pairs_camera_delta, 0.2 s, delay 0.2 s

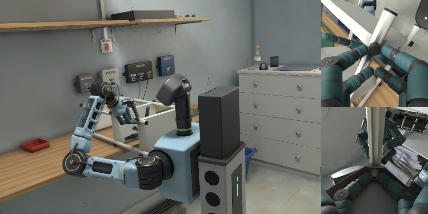R -96 75 1402, -26 -52 -81, -53 78 -34, 112, tips 18 -92 115, 19 92 115, -19 11 131, -19 -13 132. L -127 53 1367, 51 55 66, -17 81 -56, 18, tips 19 17 131, 19 -17 131, -19 -8 128, -19 9 128. Base. Camera 1346, -8 -97 -23

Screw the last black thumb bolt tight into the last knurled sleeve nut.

R: position x=+0 y=+0 z=+0 thumb thumb_x=+0 thumb_y=+0 thumb_z=+0 index index_x=+0 index_y=+0 index_z=+0 middle middle_x=+0 middle_y=-11 middle_z=-4 ring ring_x=+0 ring_y=+11 ring_z=-4 | L: position x=+1 y=+0 z=+0 rotation rx=-1.2 ry=-1.1 rz=-1.5 grip=+6 thumb thumb_x=+0 thumb_y=+3 thumb_z=+0 index index_x=+0 index_y=-3 index_z=+0 middle middle_x=+0 middle_y=-11 middle_z=+2 ring ring_x=+0 ring_y=+10 ring_z=+2 | base forward=+0 left=+0 turn_left=+0.0
